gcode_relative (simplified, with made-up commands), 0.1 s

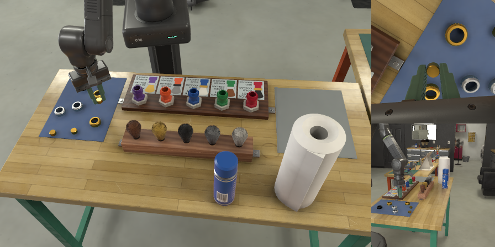R 466 -195 834, 0 0 -100, 45 -89 0, 18. Camera 1212 88 1566, -64 -1 -77, 6 100 -6

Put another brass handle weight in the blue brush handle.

G91 G1 X1.1 Y23.3 Z8.1 A-0.2 B0.0 C-3.2 S12.6
